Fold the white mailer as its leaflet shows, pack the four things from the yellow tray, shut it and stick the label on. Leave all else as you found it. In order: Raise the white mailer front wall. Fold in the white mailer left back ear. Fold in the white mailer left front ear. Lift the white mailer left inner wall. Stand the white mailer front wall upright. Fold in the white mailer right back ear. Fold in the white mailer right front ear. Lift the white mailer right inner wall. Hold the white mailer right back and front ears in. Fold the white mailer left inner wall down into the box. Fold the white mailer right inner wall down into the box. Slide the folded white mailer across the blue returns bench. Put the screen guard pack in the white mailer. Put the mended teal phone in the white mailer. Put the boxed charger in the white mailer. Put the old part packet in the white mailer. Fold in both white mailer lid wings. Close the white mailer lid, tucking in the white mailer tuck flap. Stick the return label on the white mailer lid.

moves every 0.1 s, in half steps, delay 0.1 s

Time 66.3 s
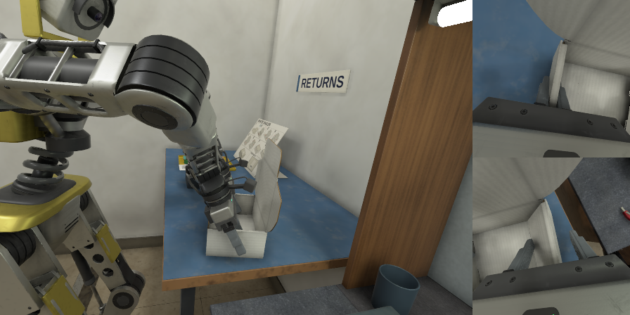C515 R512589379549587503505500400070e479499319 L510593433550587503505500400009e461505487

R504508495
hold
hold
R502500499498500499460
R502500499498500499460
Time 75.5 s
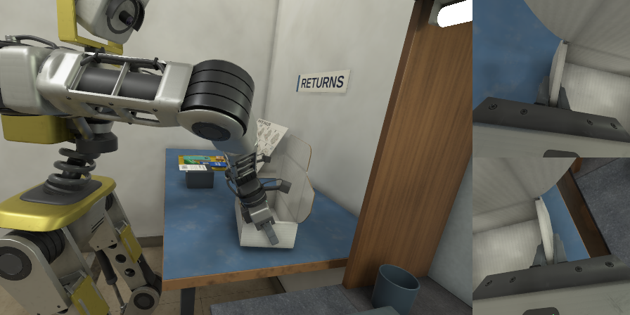C515 R534590392550587505508501400009e494502332 L530590446549587505508501400009e474502499

R496502572498498499500 L487500573498498499500
R496510562500498500500 L488508561498498499500
R497518547500498500500 L490514547
R498520527 L494518527
R501518511 L497514512498500499500
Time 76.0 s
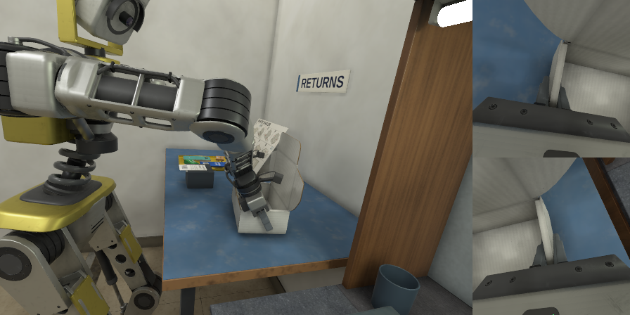C515 R533592408550587506511500401009e494507345 L527592463549587506511501401010e464505508

L498508501
R501512498 L500504500
hold
hold
R502502501500500500500
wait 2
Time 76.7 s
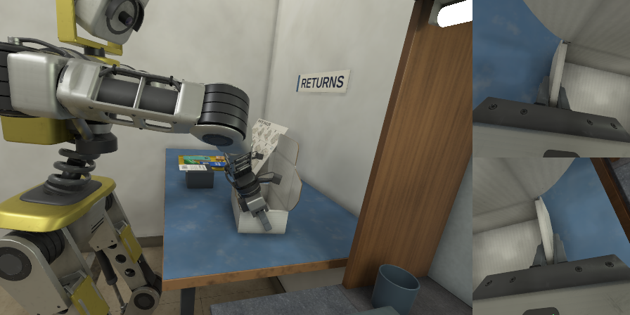C515 R533592408550586506511500401009e494507345 L527593463549587505511500401009e464505508

hold
R500500500
hold
hold
hold
R502500501500500500531 L500504500500500500531
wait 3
R500498500 L500498500
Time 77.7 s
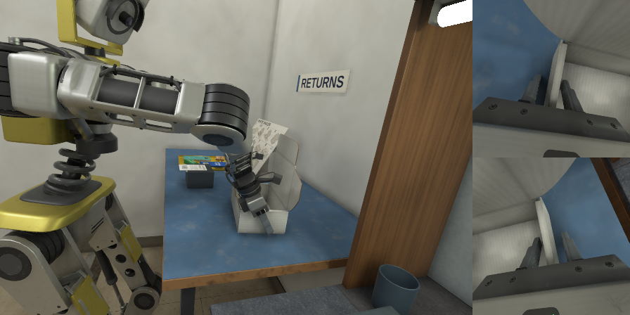C515 R533592408550586506511500401040e494507345 L527593463549587505511500401040e464505508

R500490500 L500484500
R501474498 L499462502
R501450498 L499432504
R501430498 L496414513
R500420492501504502500 L483416537500498506500
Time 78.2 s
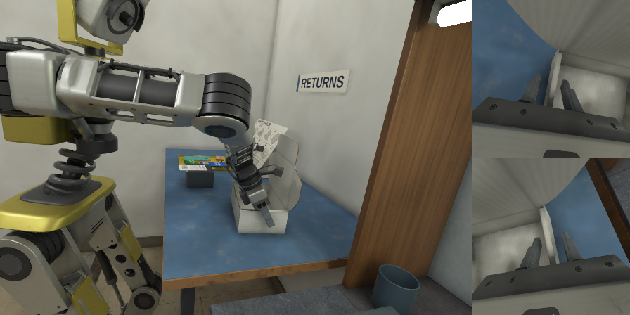C515 R533580408550587506511501401040e495500343 L526578465549587505511500401040e459500512

R498422479507508506500 L468436566499494512500
R495432453513518512500 L459476588498494514500
R492446429520526518500 L453510601498494514500
R491456416523530521500 L452524607498494514500
R490460414522532523500 L450526606497494516500
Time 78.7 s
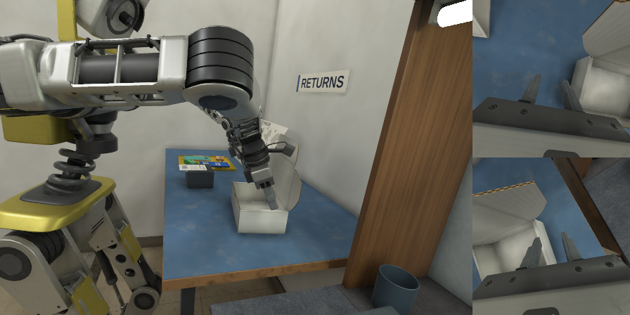C515 R531565394541591510493514401040e492491323 L516575487539592506516500401040e438499522

R489462417523532521500 L449522608497494516500
R490466426522530519500 L449518610499494516500
R494474444514522515500 L447512607499494516500
R496482463509514511500 L447510607497496518500
R499492483 L447506609497496518500
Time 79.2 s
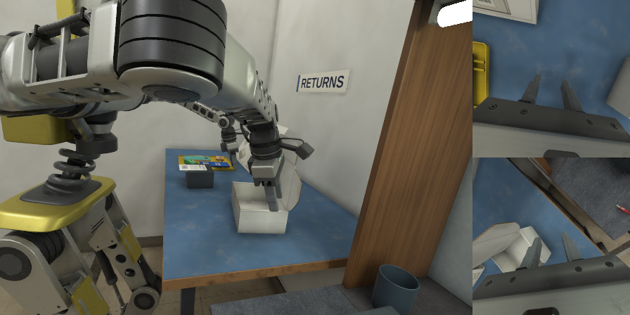C515 R529557377529594517468527409040e485489303 L502579516524597505521500402040e422502525

L445502607496496520500
L445498607496498520500
L445494607496498520500
R500500500 L444494604498498520500
L445494601499498518500
